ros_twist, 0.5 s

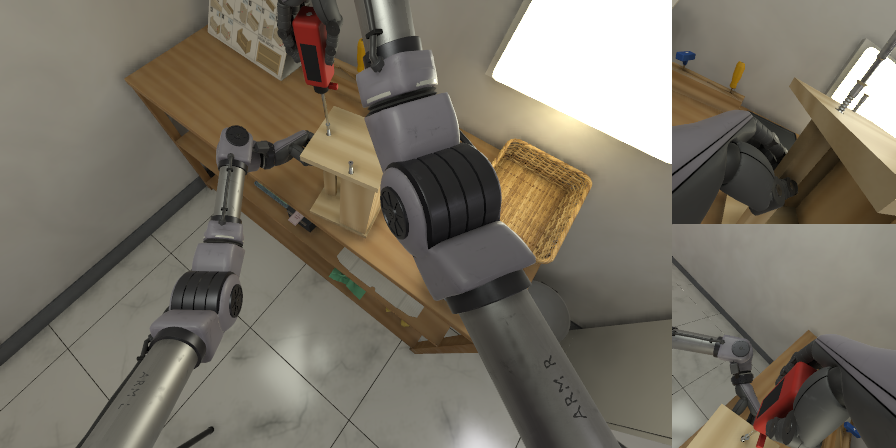R 652 37 1243, -9 -4 -99, 39 92 -8, 35, tips 13 20 124, 23 70 125, 5 71 125, -13 72 122, -35 82 110. L 661 19 954, -30 -86 -41, -95 33 -1, 8, tips 15 -36 124, 22 -59 125, 5 -59 125, -12 -60 121, -30 -56 110. Base. Head 0 66. Camera 220 0 1553, 41 0 -91, 0 -100 0

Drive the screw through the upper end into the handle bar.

right_twist: {linear: {x: 0.005, y: -0.026, z: -0.002}, angular: {x: 0.13, y: 0.04, z: -0.01}}
right_gripper: {position: 0.021}
right_thumb: {thumb_x: 0.002, thumb_y: 0.000, thumb_z: 0.001}
right_index: {index_x: 0.000, index_y: 0.000, index_z: 0.000}
right_middle: {middle_x: 0.000, middle_y: 0.000, middle_z: 0.000}
right_ring: {ring_x: 0.000, ring_y: 0.000, ring_z: 0.000}
right_little: {little_x: 0.000, little_y: 0.000, little_z: 0.000}
left_twist: {linear: {x: 0.000, y: 0.000, z: 0.000}, angular: {x: 0.00, y: 0.00, z: 0.00}}
left_gripper: {position: 0.000}
left_thumb: {thumb_x: 0.000, thumb_y: 0.000, thumb_z: 0.000}
left_index: {index_x: 0.000, index_y: 0.000, index_z: 0.000}
left_middle: {middle_x: 0.000, middle_y: 0.000, middle_z: 0.000}
left_ring: {ring_x: 0.000, ring_y: 0.000, ring_z: 0.000}
left_little: {little_x: 0.000, little_y: 0.000, little_z: 0.000}
cmd_vel: {linear: {x: 0.000, y: 0.000}, angular: {z: 0.000}}
head: {pan: 0.00, tilt: 0.00}
